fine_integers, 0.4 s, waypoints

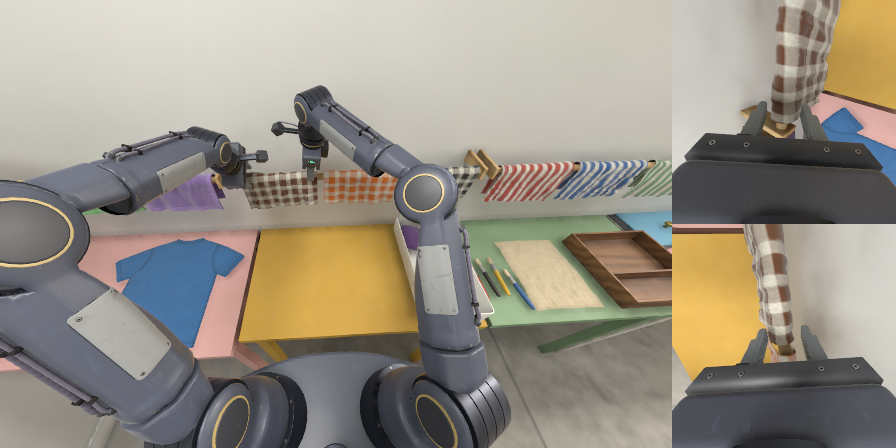R 638 46 392, 30 13 -95, 95 -2 30, 48. L 621 237 387, 62 1 -78, -78 0 -62, 48. Base. Head -3 49. Camera 52 -3 803, 66 -3 -75, -5 -100 0
63792,4566,39181,21107,21054,4605,4776,62149,23675,38658,-18345,18329,-6306,4825,0,0,0,-519,8494

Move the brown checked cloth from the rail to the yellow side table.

64780,5098,36135,21617,21504,4460,4776,64330,23673,35972,-18201,18157,-6559,4825,-9,19,-1,-545,8494
